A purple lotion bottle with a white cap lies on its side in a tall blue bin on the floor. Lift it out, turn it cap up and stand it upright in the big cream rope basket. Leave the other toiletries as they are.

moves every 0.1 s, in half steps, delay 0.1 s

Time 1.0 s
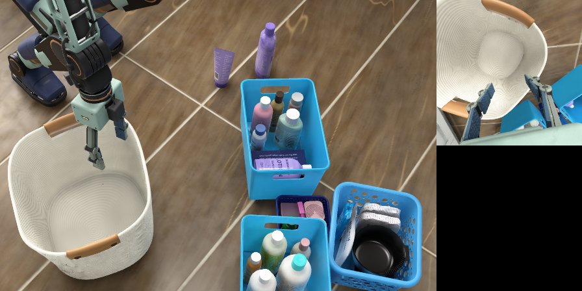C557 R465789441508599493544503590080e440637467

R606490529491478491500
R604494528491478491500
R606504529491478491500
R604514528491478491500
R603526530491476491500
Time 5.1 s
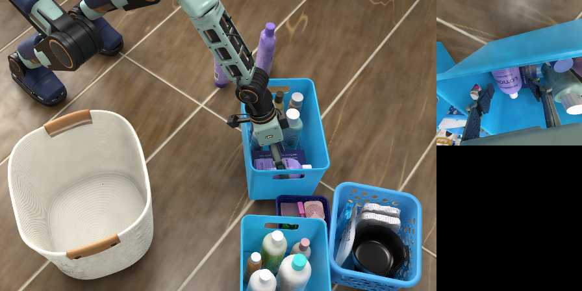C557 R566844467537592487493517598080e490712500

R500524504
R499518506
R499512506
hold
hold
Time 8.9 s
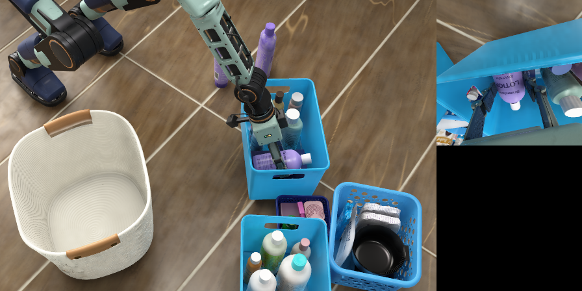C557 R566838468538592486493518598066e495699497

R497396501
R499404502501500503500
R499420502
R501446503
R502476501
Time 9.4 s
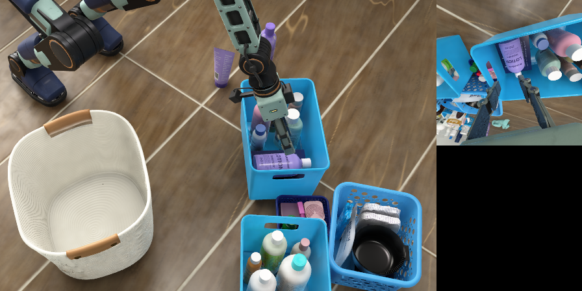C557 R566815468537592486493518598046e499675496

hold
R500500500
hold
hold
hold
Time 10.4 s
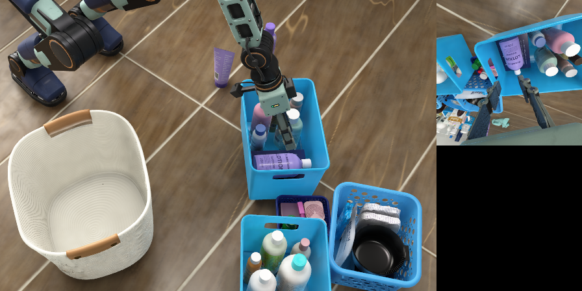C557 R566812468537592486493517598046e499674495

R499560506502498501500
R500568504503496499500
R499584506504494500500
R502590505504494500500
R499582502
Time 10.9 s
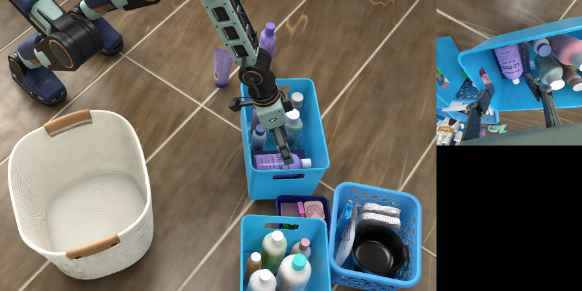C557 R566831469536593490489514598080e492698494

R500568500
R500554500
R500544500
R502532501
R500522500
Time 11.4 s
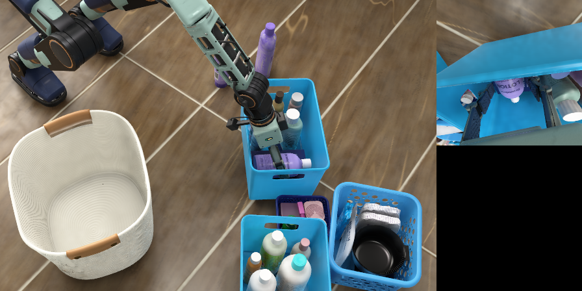C557 R566846469537593491489514598080e487715500

R500510500
R500504500
hold
hold
hold
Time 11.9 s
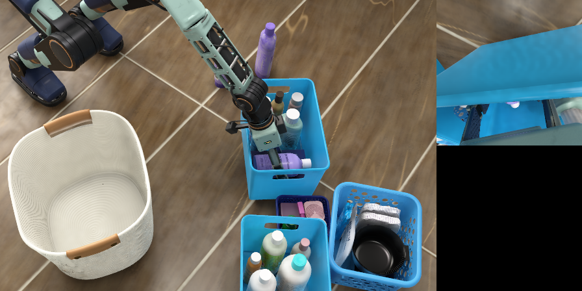C557 R566849470537592491489514598080e486720503

hold
Re507496503
hold
Re510496507
hold
Re510496507
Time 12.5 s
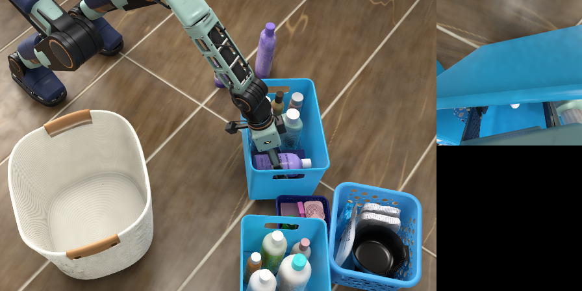C557 R566849470537592491489514598080e488719503

R501502498
R500506500
R494512504e506514516
R497510501e511512525
R500500500e496500494
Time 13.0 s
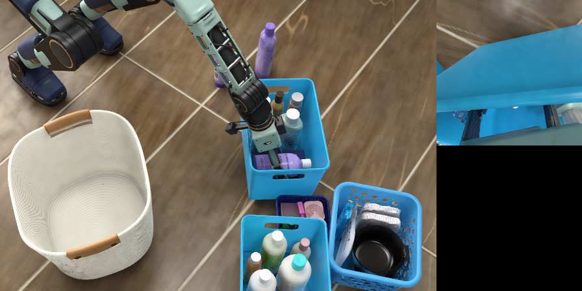C557 R566850469537592491489514598081e489720506

Re492498485
hold
hold
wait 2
R500502500500500500460
R500502500500500500460
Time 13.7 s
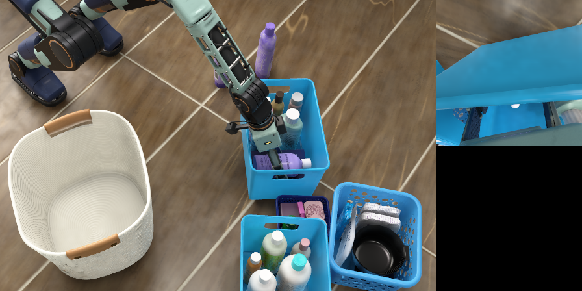C557 R566849470537593491489514598080e488720505

R500502500500500500460
R501502498498500499463
hold
R500502500
R500498500
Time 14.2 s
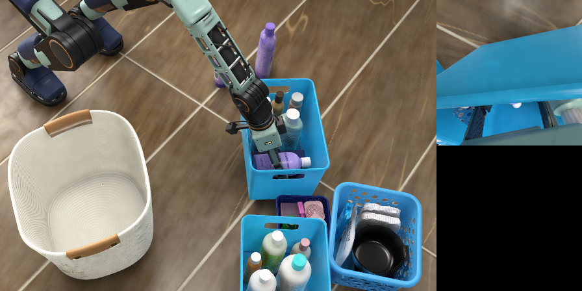C557 R566849470537593491488514598066e488720505

R502482501
R502460501
R502434496
R499418497
R499402497
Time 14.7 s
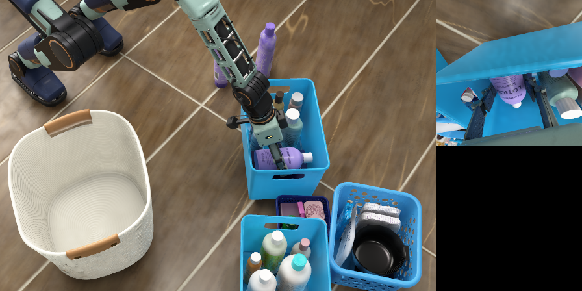C557 R566842470538592491489515598066e492707499

R498396499
R500398500
R502416501
R503436499
R500458500
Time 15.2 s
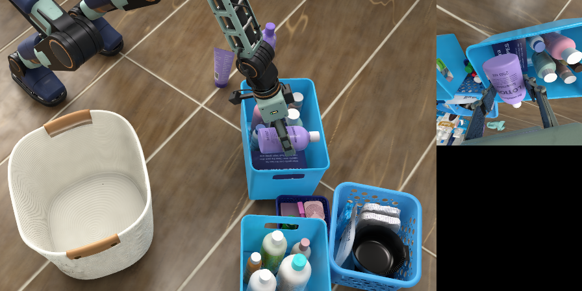C557 R566816470537592491489515598066e497677493

R500480500
hold
hold
hold
R481498502500504500500
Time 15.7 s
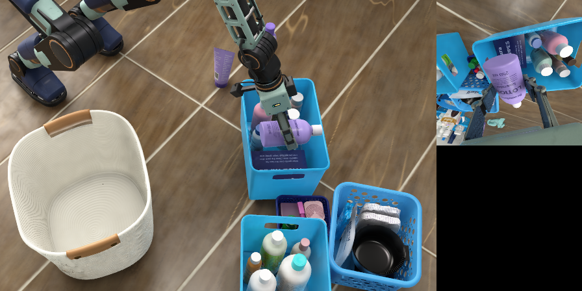C557 R566811470537592491488514598066e496672493

R460498506500508500500
R439498507503512499500
R421500509502518501500
R410498509502526501500
R402498512504530502500
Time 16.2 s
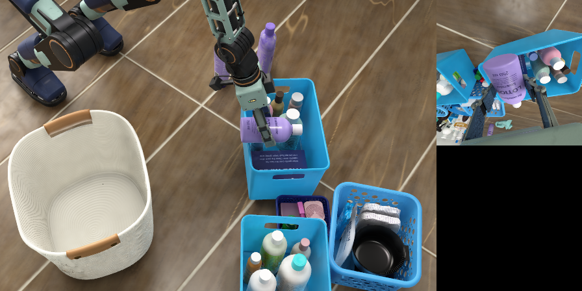C557 R548811471536592486504513599066e495663492

R400500511504532500500e481476484
R398500510504534500500e476480480
R397500512506534501500e476486480
R397500512504534502500e476492480
R401510514504532502500
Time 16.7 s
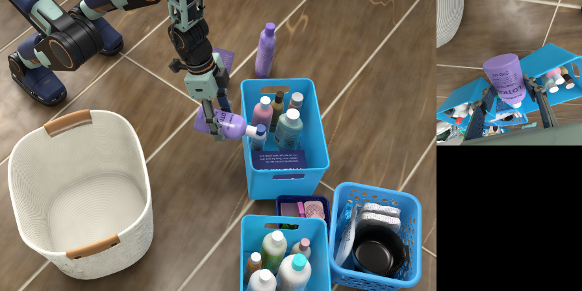C557 R523811474532593480531509595066e490659488

R402522512504528502500
R415544511504522500500
R432566508502514501500
R458584505
R477596502500502500500
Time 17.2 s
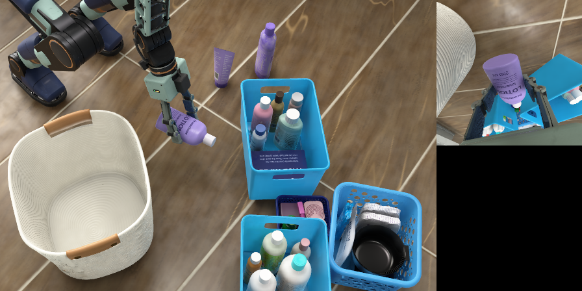C557 R500825477527593476550507586066e481673479

R491598500
R495598502
R499590502
R499580502
R500566500
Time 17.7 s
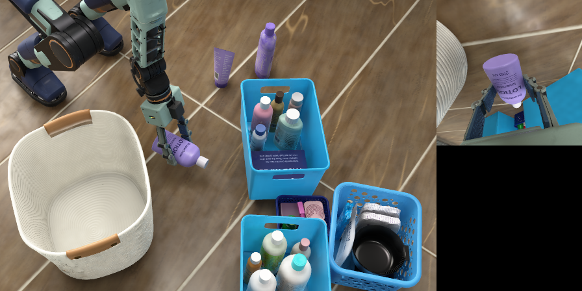C557 R499849477528593476551507586066e479695481

R500554500
R500540500
R499526502
R499512502
R500502500
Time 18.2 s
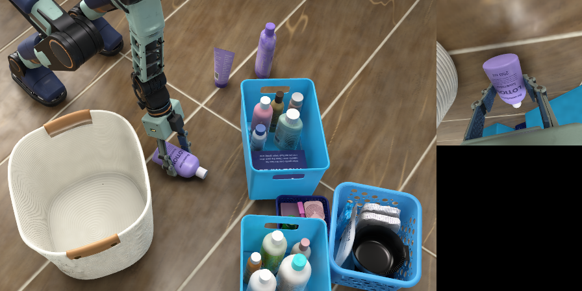C557 R499861477528593476551507586066e476709486

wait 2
R500500500
R500504500
R500508500
R500510500
R500510500
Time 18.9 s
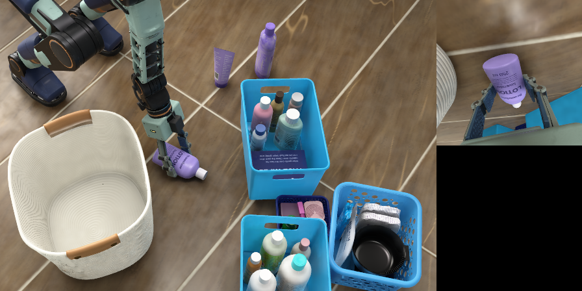C557 R499863477527593476551507586066e476710487

R500498500
hold
hold
hold
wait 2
R500500500500500500514
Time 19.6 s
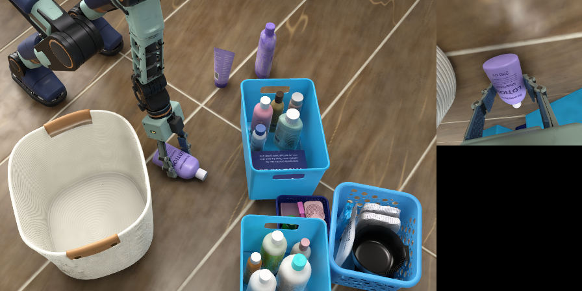C557 R499863477527593476551507586066e476710486

hold
hold
hold
hold
R512498492
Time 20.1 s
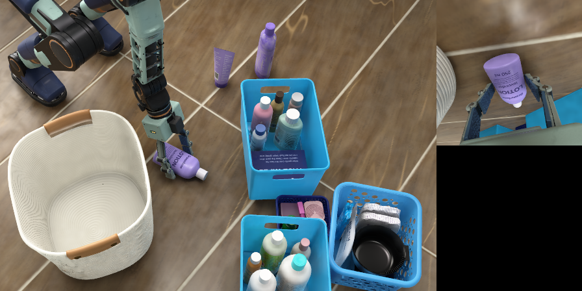C557 R499863477528593476551507586080e476710486

R530494483
R550494473
R563496465500500500476
R557502467
R540506476
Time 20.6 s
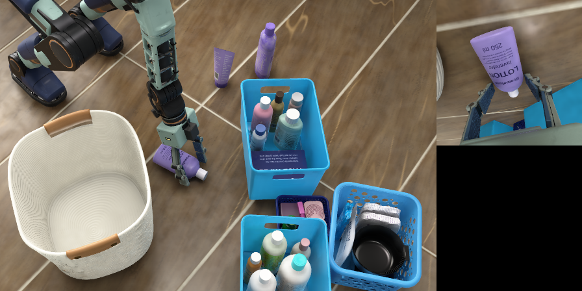C557 R511862470528593476551507586076e480710489

R518506489
R508502497500500500500
hold
R500500500
R498500499500500500466
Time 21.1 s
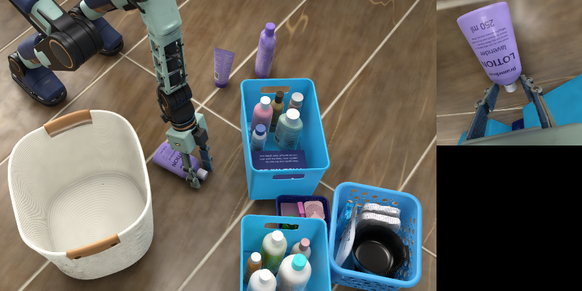C557 R515863468527593476551507586056e481711491

hold
hold
hold
hold
hold
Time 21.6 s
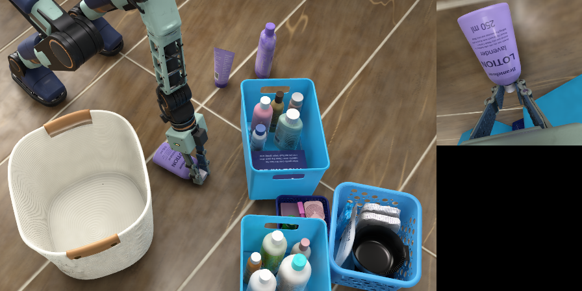C557 R514863468527593477551507586026e481711491

hold
R500488500500500500495
R500472500
R497450501501500503500
R495432502503500503500
R485418508507500508500
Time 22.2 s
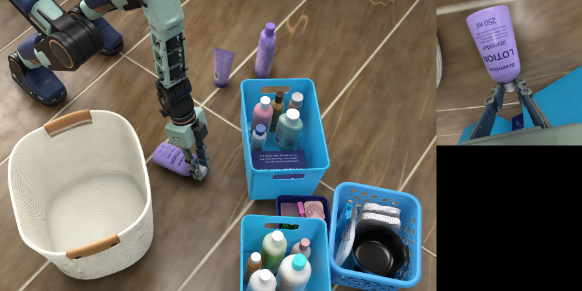C557 R514853469527594477551507586026e484700488

R473408516511500514500
R467402520514500517500
R465402519518500519500
R468400516517500521500
R476392513517500521500
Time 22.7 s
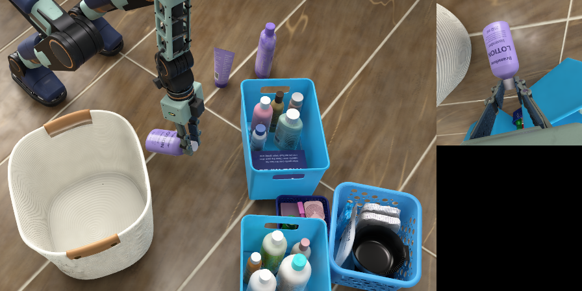C557 R505827473513599489550504587026e489671485

R483392512517500521500
R485394508516498518500
R490402508511498514500
R490412507508500510490
R493430506
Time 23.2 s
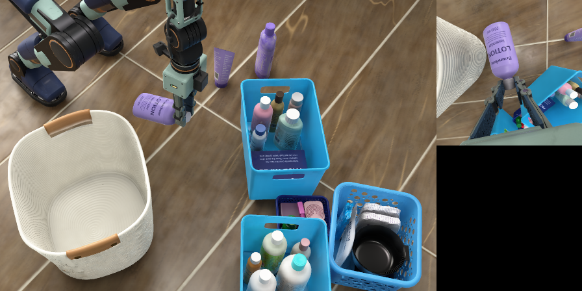C557 R502802476500600499549501587026e490649490

R494450504
R497472503
hold
R500498500
hold
R501498498502500501507
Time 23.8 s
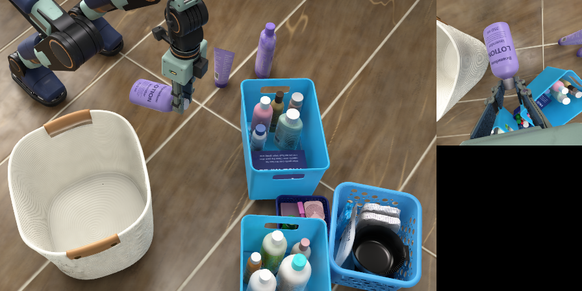C557 R501793476499600500549500587026e488638493

hold
hold
R500490500
R498478499
R495460497499500502500
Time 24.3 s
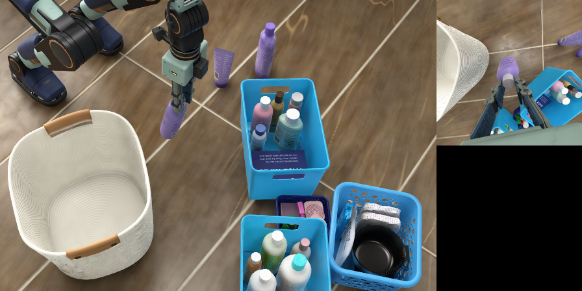C557 R501793476499600501549500587026e487638493

R493446497
R496426494
R494412493
R493414492
R492424494502500501490
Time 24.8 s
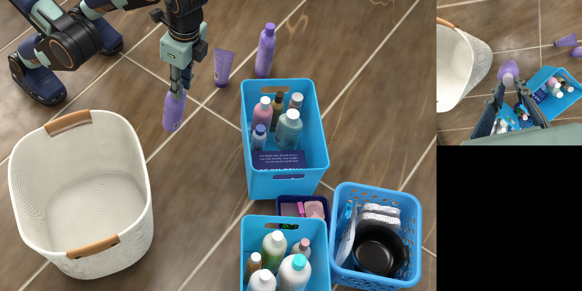C557 R500776475498600500549501587026e482623498

R495444496
R497458497
R496476498
hold
hold
